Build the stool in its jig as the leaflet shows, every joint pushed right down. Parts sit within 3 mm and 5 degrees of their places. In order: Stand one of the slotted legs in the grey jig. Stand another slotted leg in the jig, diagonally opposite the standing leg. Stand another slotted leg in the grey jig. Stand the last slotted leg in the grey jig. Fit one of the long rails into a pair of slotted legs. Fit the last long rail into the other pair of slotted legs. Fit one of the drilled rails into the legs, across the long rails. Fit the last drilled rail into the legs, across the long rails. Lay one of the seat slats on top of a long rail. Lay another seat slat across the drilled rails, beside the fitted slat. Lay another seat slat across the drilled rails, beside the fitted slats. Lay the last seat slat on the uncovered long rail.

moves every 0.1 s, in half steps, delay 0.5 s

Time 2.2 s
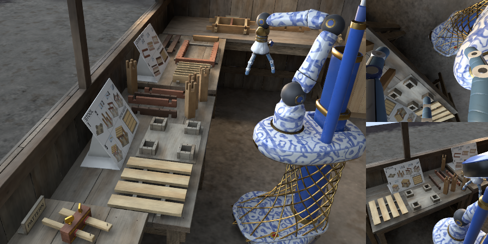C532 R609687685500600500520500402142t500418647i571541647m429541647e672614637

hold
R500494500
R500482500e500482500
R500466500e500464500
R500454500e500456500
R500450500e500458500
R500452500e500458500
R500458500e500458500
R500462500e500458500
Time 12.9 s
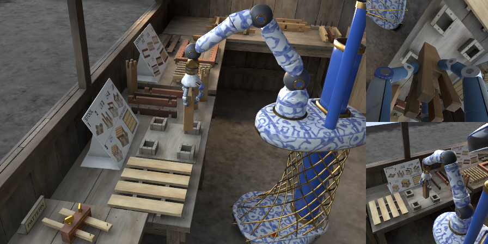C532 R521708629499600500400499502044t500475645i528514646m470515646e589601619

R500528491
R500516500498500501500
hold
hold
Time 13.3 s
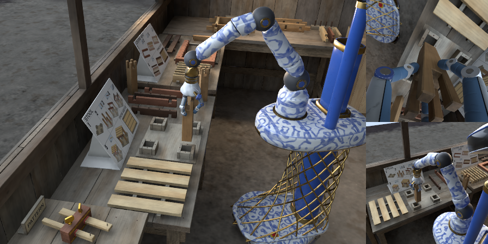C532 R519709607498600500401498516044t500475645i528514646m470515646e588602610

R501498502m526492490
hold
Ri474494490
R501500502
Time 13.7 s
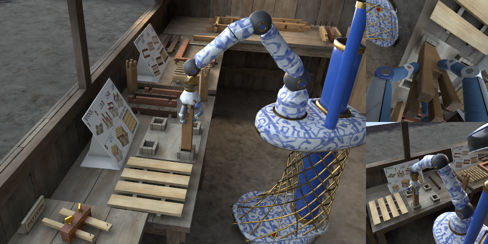C532 R519715603498600500402498519044t500475645i528515646m470515646e585605607

R499504503499500498500t500508497
R497508504499498498500
R498510501
R500512500m526493490
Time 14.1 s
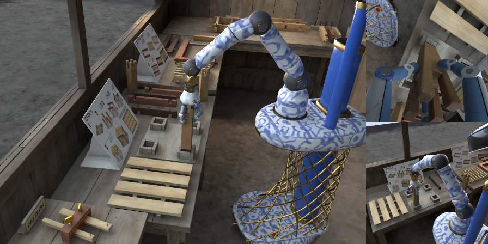C532 R519715603498600500402498519044t500476645i528515646m470515646e585605607

R502516499
R500522500t500507497
R500526500
R500528500
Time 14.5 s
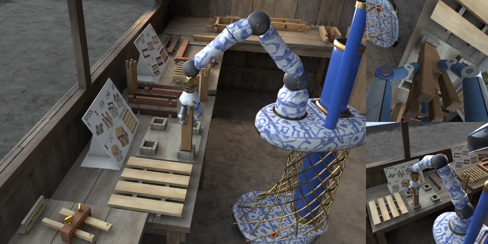C532 R519717603499600500402499518044t500476645i528515646m470516646e584606608

R500526500i474494490
R502522499
R502516499
R500510500m527493490
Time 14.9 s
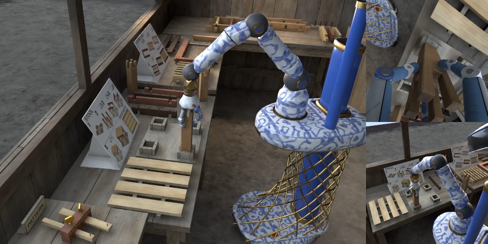C532 R519721603499600500402499518044t500476645i528515646m470516646e582607607

R501504502
R501504502
Rt500506498
Ri474495490
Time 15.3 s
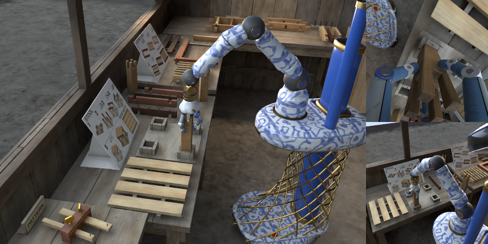C532 R519727603499600500402499518044t500476645i528515646m470516646e580610607

Rt500503499i487496496m514496496
Rt500501500i499500500m501500500
R500502500t500499500i501500500m499500500
Rt500498500i501501500m499501500
R498500501t500497500i501501500m499501500
R498498501t500497500i501502500m498502500
R500496500t500489501i507506500m493505500
Rt500484501i510508500m491507500
Rt500486501i508506500m494505500
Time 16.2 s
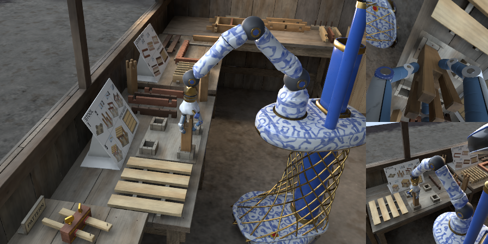C532 R519728603499600500402499518047t500475645i530515646m469516647e579611607

Ri503502500m498502500
Rt500497500
R500492500
R500476500t500499500
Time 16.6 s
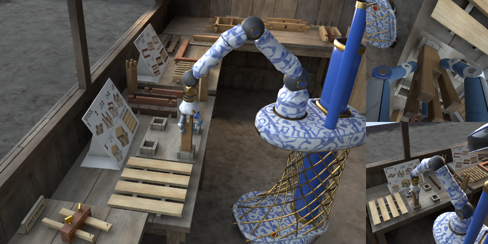C532 R519727603499600500402499518054t500470645i533517646m466518647e579611607

R501452502
R500428500
R500416500t500498500i501501500m498501500
R500414500
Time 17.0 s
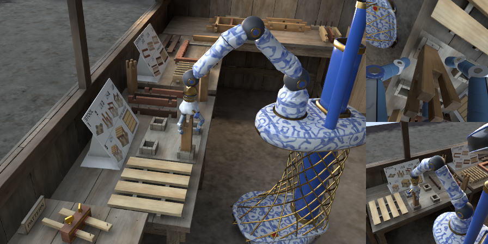C532 R519727603499600500402499518074t500456646i539523646m461523647e579611607

R500424500t500498500
R500444500
R500468500
R500488500
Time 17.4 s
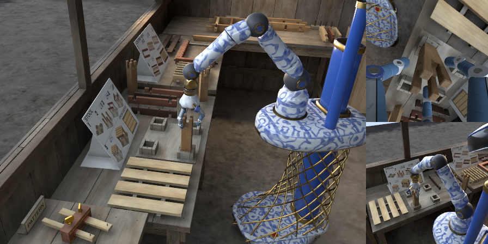C532 R519717603499600500402499518074t500455646i539522646m461523647e584606608

R500498500
hold
hold
B501499499
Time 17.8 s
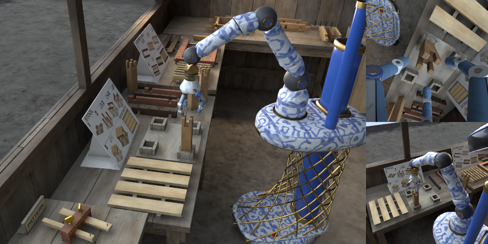C532 R519701603499600500402499518077t500453646i540523646m459523647e591601609

B505496496
B511493492
B517489487
B522485483
B527481480
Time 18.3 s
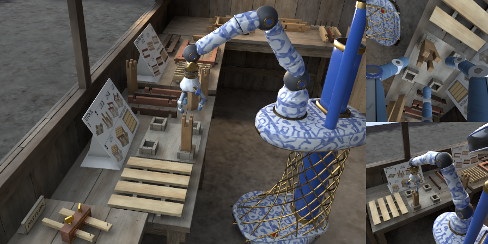C532 R519699603499600500402499518077t500453646i540523646m459523647e591600609

B531478476
B535476473
B538474471
B540472470
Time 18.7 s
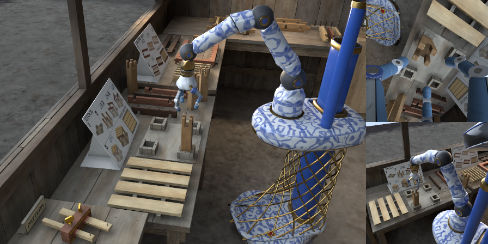C532 R514699608499600500402499520077t500453646i540523646m459523647e586600612

B541471469
B542470468
B542470467
B541471468
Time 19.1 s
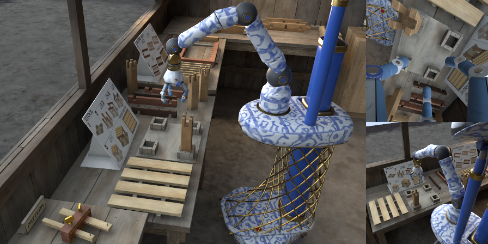C532 R498699625499600500404499527077t500453646i540523646m459523647e571600624

B539472470
B537474472
B534477474
B530480477
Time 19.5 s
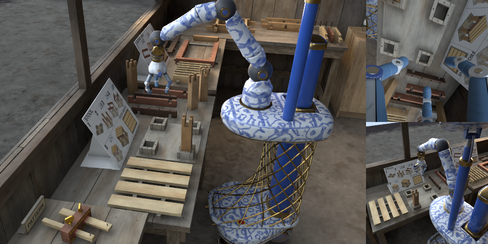C532 R479699649499600500407499536077t500453646i540523646m459523647e551600641

B526482481
B521486485
B515489488
B509493492
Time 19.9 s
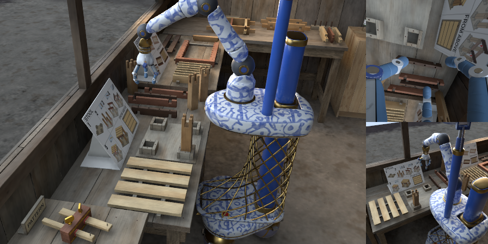C532 R462699675499600500411499545077t500453646i540523646m459523647e534600660

B504497497
hold
hold
hold
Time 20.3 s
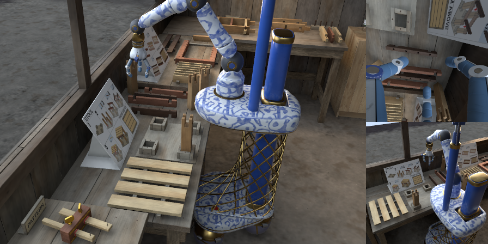C532 R453699692499600500414499550077t500453646i540523646m459523647e523600673

hold
R516500510500496500500
R535500521500492500500
R557502535500488500500
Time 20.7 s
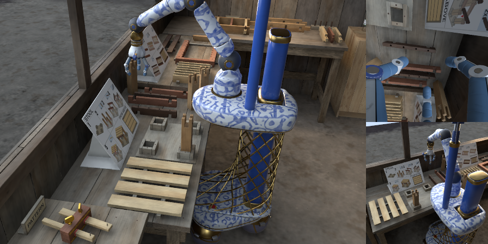C532 R451699696499600500414499552077t500453646i540523646m459523647e521600676

R573502545500484500500
R584502550499482498500
R588502553501480497500
R588502553502480499500
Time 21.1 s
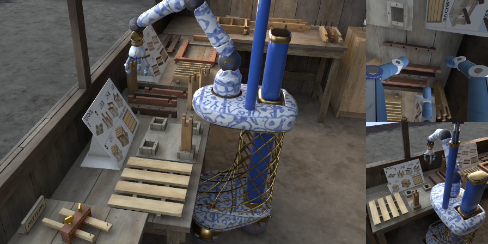C532 R452699697499600500414499551077t500453646i540523646m459523647e522600676

R590502552499482498500
R588502553499482498500
R588504553501480497500
R588504553501480497500
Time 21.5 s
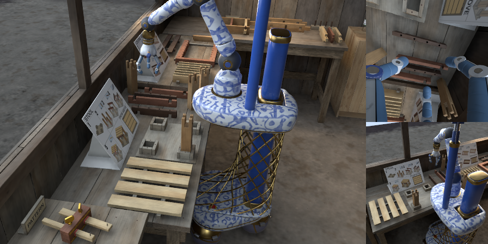C532 R468700706499600500408499540077t500453646i540523646m459523647e532595679

R588502553501480497500
R588502553502480499500
R588504553502482499500
R588504553501482497500
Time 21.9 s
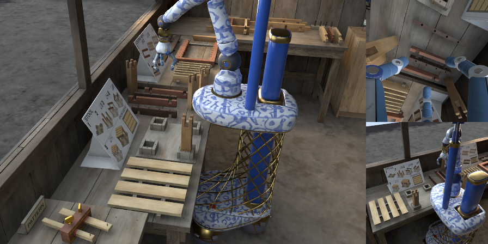C532 R488701717499600499403499526077t500453646i540523646m459523647e543591681

R589502555501480497500
R589502555501480497500
R588504553501480497500
R584508550501480497500
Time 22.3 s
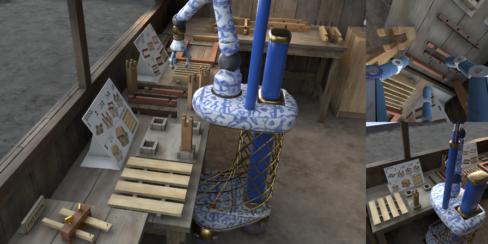C532 R508702728499600500401499511077t500453646i540523646m459523647e551589682

R578512547501482497500
R557518535502488499500
R533522522500494500500
R515514508
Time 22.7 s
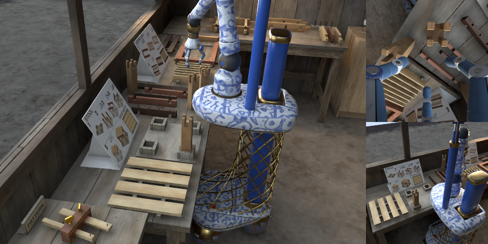C532 R528702740499600500400499496077t500453646i540523646m459523647e555588684

hold
hold
hold
R497514499t500503500i498499500m502499500
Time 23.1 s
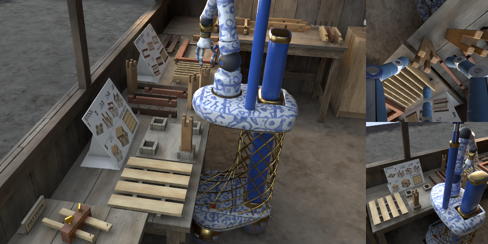C532 R544705750499600500401499483077t500453646i540523646m459523647e557589690

R498532496502498499500t500505500i496497500m504498500
R497550495
R497564493t500501500i499499500m501499500
R500568496t500506500i493496499m508496499
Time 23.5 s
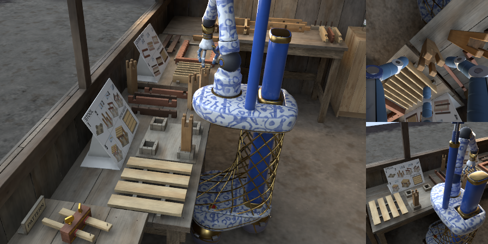C532 R546707750499600499402499482077t500453646i540523646m459523647e556590692

R501564497t500502500i498499500m502499500
R502550499t500504500i496498500m504498500
R500532500t500505499i494497499m506496499
R500514500t500502500i499500500m501499500
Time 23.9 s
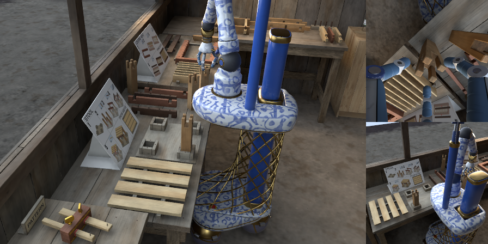C532 R546714750500600500402500481070t500457646i537521646m462522647e554592696

Rt500505499i494497499m506496499
Rt500499501i502501501m499501501
Rt500501501i501501501
R500500500t500506501
